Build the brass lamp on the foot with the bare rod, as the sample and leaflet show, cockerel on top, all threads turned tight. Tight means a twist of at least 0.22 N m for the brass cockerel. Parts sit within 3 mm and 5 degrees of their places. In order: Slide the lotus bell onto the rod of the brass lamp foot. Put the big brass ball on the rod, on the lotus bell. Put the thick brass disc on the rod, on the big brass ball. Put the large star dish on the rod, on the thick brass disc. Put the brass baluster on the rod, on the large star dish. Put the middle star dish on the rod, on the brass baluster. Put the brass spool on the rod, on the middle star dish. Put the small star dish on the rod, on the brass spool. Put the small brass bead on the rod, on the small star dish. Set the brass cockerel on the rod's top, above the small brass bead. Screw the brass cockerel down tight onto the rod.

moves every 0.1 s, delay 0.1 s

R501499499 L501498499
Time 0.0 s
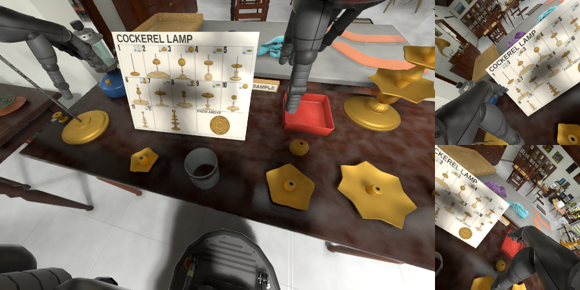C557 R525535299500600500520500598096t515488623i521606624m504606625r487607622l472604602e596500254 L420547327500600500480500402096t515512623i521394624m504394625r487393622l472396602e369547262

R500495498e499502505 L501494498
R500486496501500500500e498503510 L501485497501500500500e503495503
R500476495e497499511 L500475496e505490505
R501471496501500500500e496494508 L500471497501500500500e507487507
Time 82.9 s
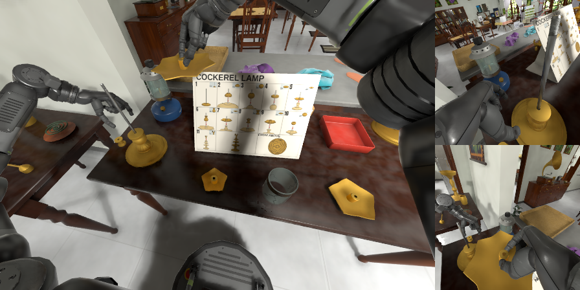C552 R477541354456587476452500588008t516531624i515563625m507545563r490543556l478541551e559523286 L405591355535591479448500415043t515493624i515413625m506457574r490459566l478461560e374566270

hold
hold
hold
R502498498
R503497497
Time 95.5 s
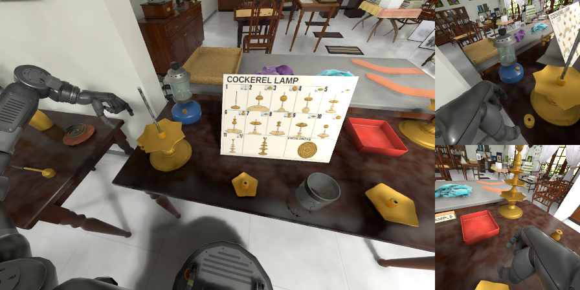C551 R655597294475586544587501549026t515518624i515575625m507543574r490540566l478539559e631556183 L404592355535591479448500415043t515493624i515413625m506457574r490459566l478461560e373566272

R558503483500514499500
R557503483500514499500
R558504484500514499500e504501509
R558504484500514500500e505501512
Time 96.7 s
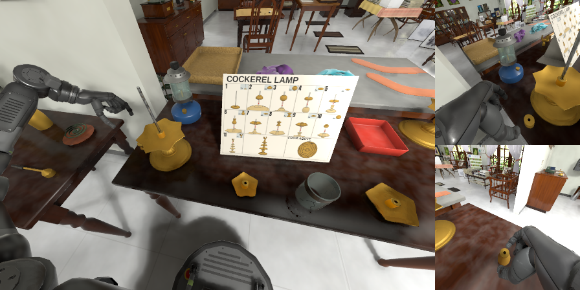C551 R720605276500586550600500500026t515518624i515575625m507543574r490540566l478539559e635554200 L404591355535591479448500415043t515493624i515413625m506457574r490459566l478461560e373566271

R509505498
hold
hold
hold
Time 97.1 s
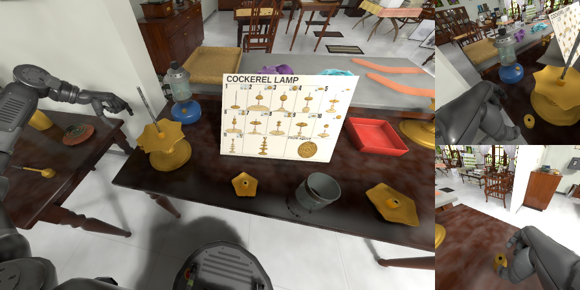C551 R724607275501587550600501496026t515518624i515575625m507543574r490540566l478539559e635554206 L404591355535591479448500415043t515493624i515413625m506457574r490459566l478461560e373566271

R500498500
hold
hold
hold
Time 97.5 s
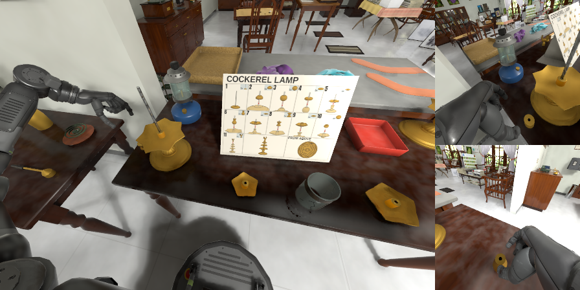C551 R724607275501587550600500496026t515518624i515575625m507543574r490540566l478539559e635554206 L404591355535591479448500415043t515493624i515413625m506457574r490459566l478461560e373566271

hold
hold
hold
R498498500
R497498501
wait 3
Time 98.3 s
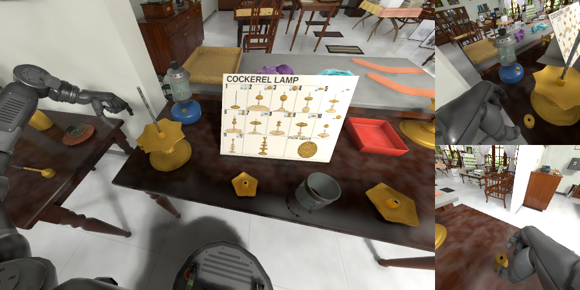C551 R724606276501587550600500497026t515518624i515575625m507543574r490540566l478539559e635554206 L404591355535591479448500415043t515493624i515413625m506457574r490459566l478461560e373566271

R500505502
R500512505
R499517506
R499517504
R499515502
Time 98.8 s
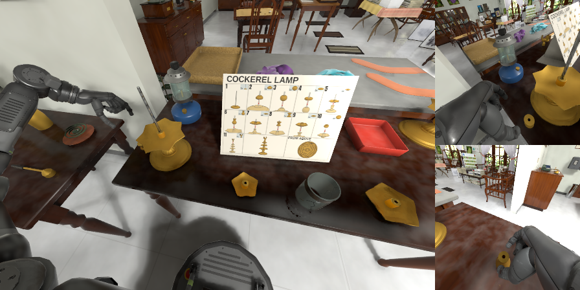C551 R724611277501587550600500497026t515518624i515575625m507543574r490540566l478539559e635555208 L404591355535591479448500415043t515493624i515413625m506457574r490459566l478461560e373566271

R500512501
R500507499
hold
R499499499
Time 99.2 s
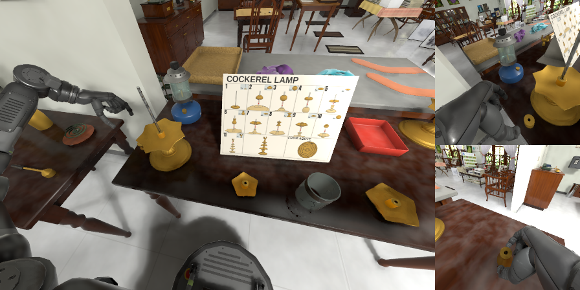C551 R724616278501587550600500497026t515518624i515575625m507543574r490540566l478539559e635556211 L404591355535591479448500415043t515493624i515413625m506457574r490459566l478461560e373566271

hold
hold
hold
R500498498
hold
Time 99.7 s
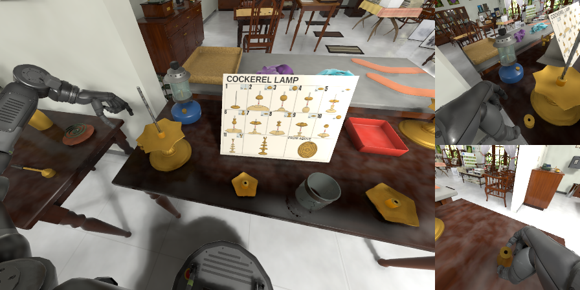C551 R724616278501587550600500497026t515518624i515575625m507543574r490540566l478539559e635556211 L404591355535591479448500415043t515493624i515413625m506457574r490459566l478461560e373566271

hold
R499499499
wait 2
Rt500505500i500495500
hold
Ri500495500
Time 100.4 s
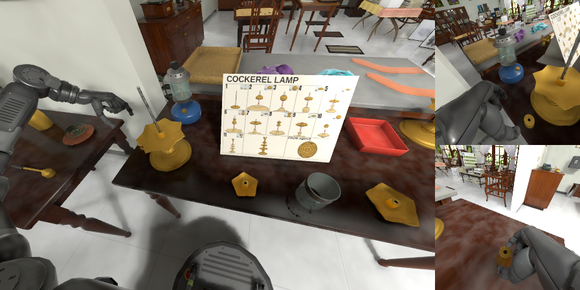C551 R724616278501587550600500496025t515519624i515574625m507543574r490540566l478539559e635556210 L404591355535591479448500415043t515493624i515413625m506457574r490459566l478461560e373566271

Rt500504500i500495500
Ri500495500m499500501
Rt500503500i500495500
Rt500504500i500495500
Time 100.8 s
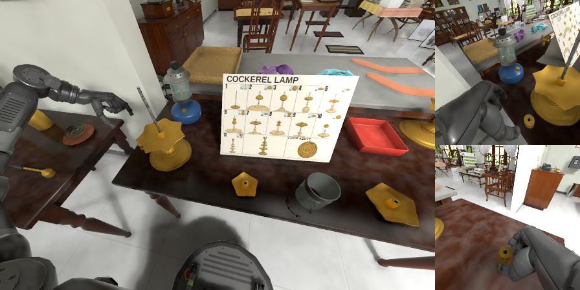C551 R724616278501587550600500496016t515524624i515568625m507543574r490540566l478539559e635556210 L404591355535591479448500415043t515493624i515413625m506457574r490459566l478461560e373566271

Rt500504500i500499500
Rt500504500
Rt500504500
Rt500504500
